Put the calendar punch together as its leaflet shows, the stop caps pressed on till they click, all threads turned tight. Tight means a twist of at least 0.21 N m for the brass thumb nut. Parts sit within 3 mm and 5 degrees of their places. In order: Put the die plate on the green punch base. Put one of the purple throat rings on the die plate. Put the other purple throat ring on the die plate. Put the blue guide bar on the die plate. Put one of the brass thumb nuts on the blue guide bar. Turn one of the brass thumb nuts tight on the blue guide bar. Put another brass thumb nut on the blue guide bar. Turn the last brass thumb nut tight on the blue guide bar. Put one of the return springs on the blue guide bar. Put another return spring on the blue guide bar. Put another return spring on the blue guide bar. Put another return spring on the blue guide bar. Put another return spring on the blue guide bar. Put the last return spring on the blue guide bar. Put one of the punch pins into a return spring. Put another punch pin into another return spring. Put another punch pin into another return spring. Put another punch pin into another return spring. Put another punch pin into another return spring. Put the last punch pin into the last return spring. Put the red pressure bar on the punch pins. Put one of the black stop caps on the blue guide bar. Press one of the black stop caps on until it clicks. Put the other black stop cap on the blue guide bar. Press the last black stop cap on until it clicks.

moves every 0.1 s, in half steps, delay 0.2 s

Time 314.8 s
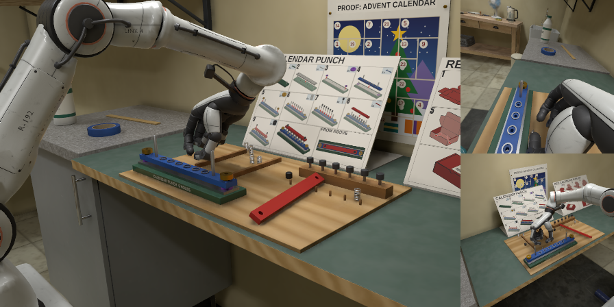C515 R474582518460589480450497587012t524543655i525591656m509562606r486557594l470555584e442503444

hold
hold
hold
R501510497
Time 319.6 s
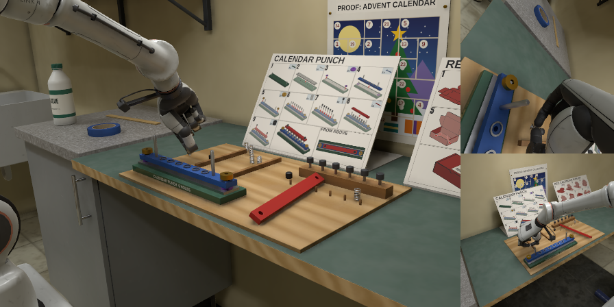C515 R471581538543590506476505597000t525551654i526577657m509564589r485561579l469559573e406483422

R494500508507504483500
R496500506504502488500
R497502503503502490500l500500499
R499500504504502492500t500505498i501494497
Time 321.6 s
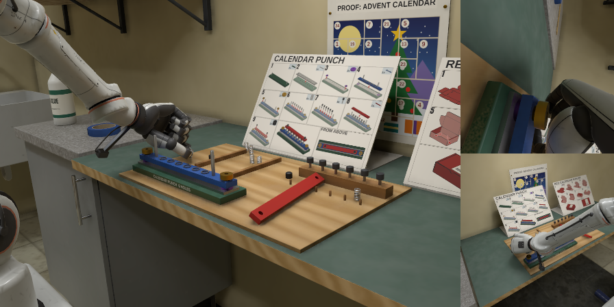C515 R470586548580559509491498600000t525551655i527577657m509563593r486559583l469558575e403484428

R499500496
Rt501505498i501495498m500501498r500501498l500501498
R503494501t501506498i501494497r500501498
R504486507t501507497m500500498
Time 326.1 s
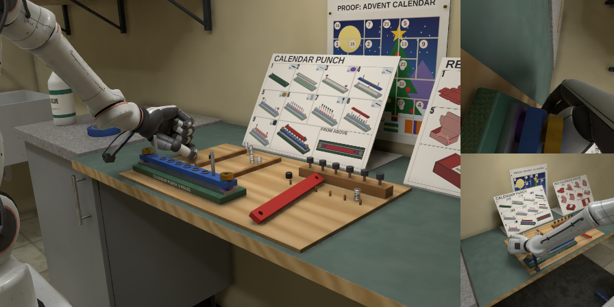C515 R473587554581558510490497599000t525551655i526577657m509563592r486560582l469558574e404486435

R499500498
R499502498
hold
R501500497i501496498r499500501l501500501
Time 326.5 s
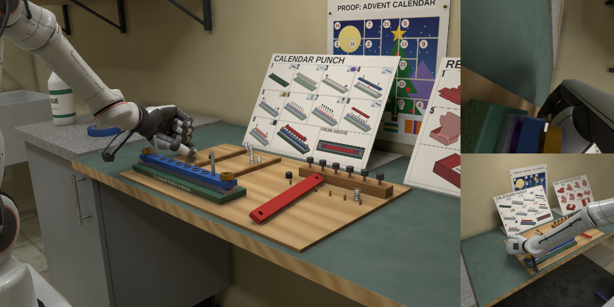C515 R472587555581558509490497599000t525551655i526577657m509562593r486560582l469558575e404486435

Rt501504498m500501500r499500500l501500500
Rm500501499r500501499l500501499
R501500497t500502499i500497499r500500499l500500499
Rt500501500i500499500l501500500
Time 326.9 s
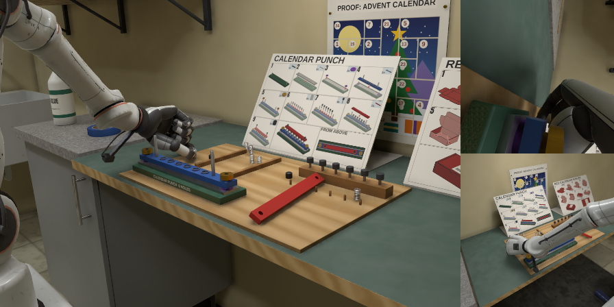C515 R472588555581558510490497599000t525551655i526577657m509563593r485560583l469558575e404486435

Rt500499500i500501500m500499501r500499501l500499501
Rr500500501
Rt500498500i500502500
Rt500497500i499503500
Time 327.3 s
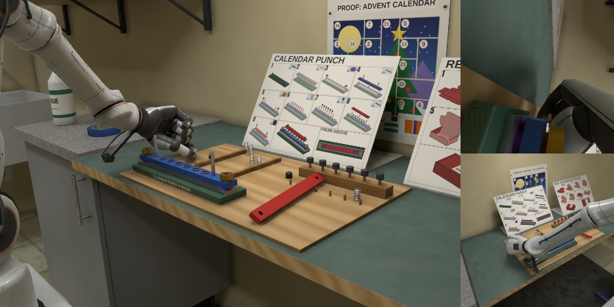C515 R472588555581558510490497599000t525551655i526578657m510563593r486559583l469558575e404486435

Rt500495500i499507500m500500502r500499502l501500502
Rt500490500i499512499m500499507r500498506
Rt500493500r500498507l501500502
Rt500497500i499506500m499500508r500499507l500500502
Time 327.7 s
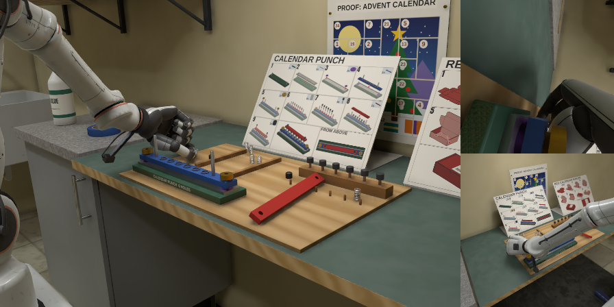C515 R472588555581558510490497599003t525548655i526582657m510562594r486559584l469557576e405486435

Rm499500506r500500503l500499502
Rr500500503l500500502
Rl500500502
Rm500501501l501500502
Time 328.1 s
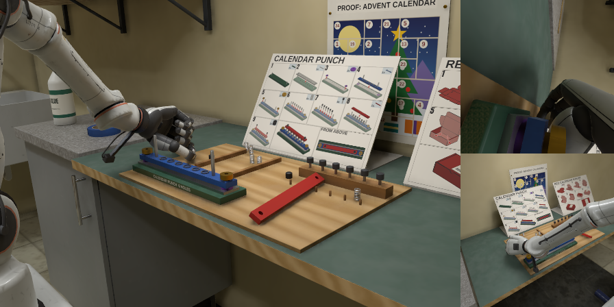C515 R472588555581558510490497599014t524541655i524592657m509561603r486557592l469557579e405486435

Rr500500501l501500502
Rl500500502
Rl500500502
R499496498
R499482498l501499501
R501466497501502502500l501499501
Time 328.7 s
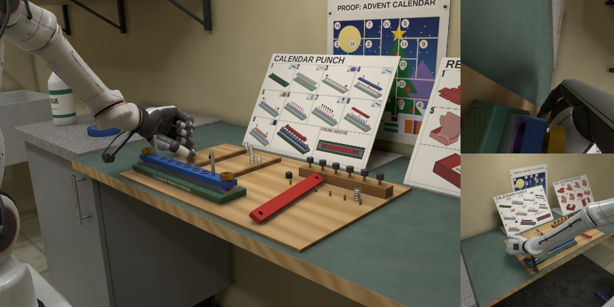C515 R472588555581558510490497599014t525542655i524592657m509562605r486557594l469557583e405486435

R503464497500504513500
R505472496502508525500l500499501
R506478498503508527500
R504484499502508525500
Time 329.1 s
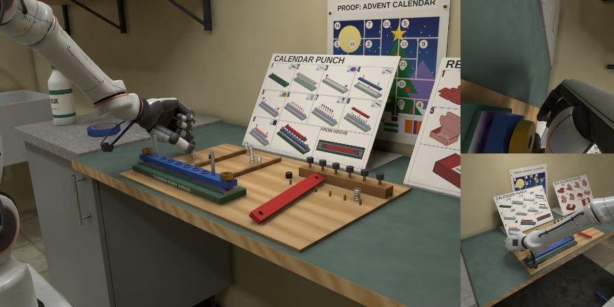C515 R472582555577563508493496600014t525542655i524592657m509562605r486557594l470556584e404485432

R504484499502508525500
R504486499501506523500
R504486499501506523500
R505488496501508523500
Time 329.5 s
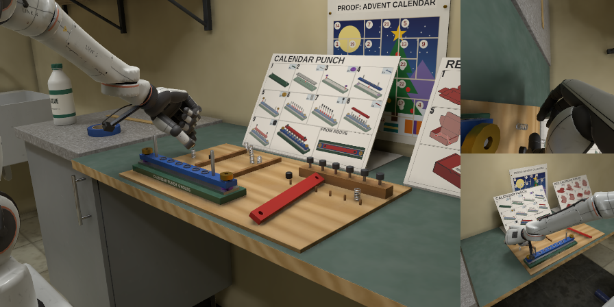C515 R472580555563578505500494600014t525542655i524592657m509562605r486557594l469555584e405485430

R505486496504508524500
R504486499504506524500
R506482498503508527500
R506482498502508529500
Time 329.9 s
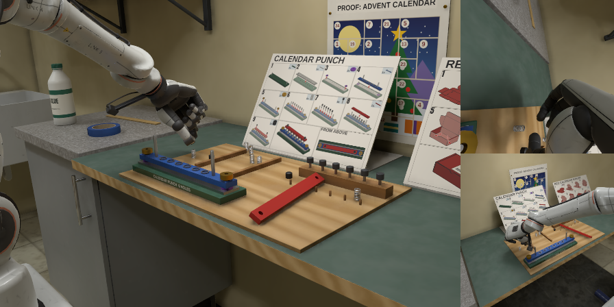C515 R473577555548587503506493600014t525542655i524592657m509562605r486557594l469555584e406485430

R504484499501506523500
R499492498501502510500
hold
hold
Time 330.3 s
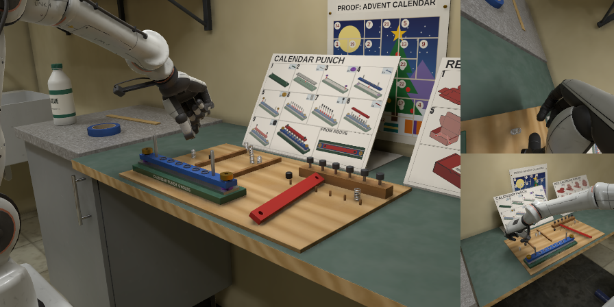C515 R473575555535594502511493599014t525542655i524592657m509562605r486557594l469555584e408485431

R497504497501498508500t500501500i500498500
R494510496501496516500t500502499i500497499m500500499r500500499l501501499
R499512496501494523500t499500500i500499499m500500501r499500500l501500500
R503510497503492527500t499500500m500500501r499500500
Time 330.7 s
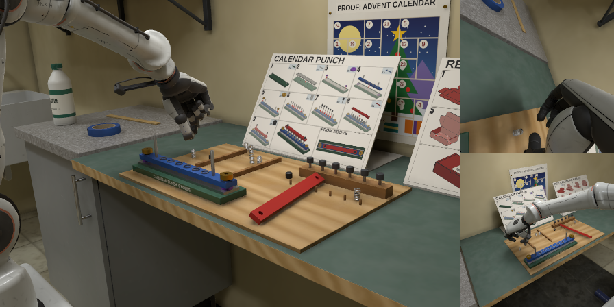C515 R472576555531595503511494599013t525542655i524592657m509562605r486557594l469555584e408485431

R505510496503492528500r500500501
R505512496503494528500
R506514498504494524500i500499500
R506516498504494518500t501500500
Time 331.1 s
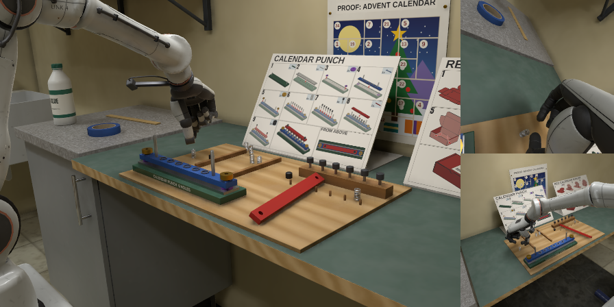C515 R471579555509599506506494600013t524543655i524591656m509562606r486557594l470555585e414487435

R503510497502498512500r500500499
hold
hold
hold
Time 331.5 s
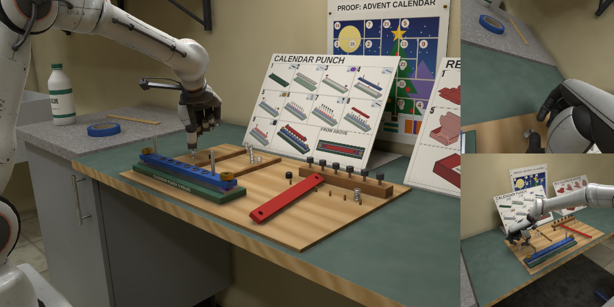C515 R471582555500600507504493600012t525543655i524591656m509562606r486557594l470555584e418489437

R499514496
R499530496
R499534498
R499528498
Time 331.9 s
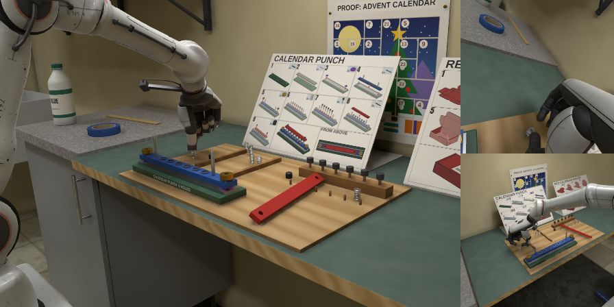C515 R471584555500600507504493600012t525543655i524591656m509562606r486557594l470555584e418489437

R499516496
hold
hold
hold
